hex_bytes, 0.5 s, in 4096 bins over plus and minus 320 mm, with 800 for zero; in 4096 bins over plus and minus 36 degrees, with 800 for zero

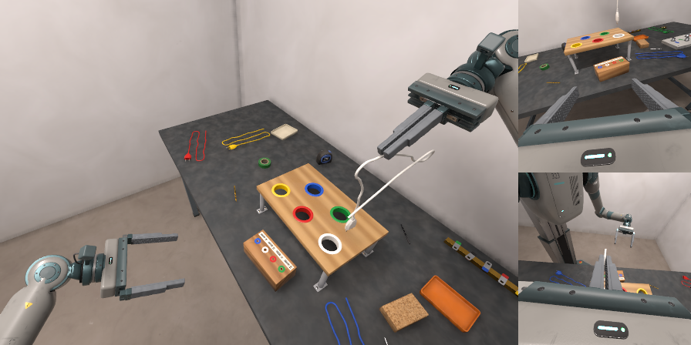R 247 272 355, -76 52 -39, -46 0 89, 4. L -227 604 300, 85 41 33, 36 0 -93, 128. Base. Head -3 43. Camera 759, 0 68 73, 100 0 0

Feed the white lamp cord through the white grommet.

83484D8DC87E79B7A5FFE7FF8007FE800800800000800800800800800
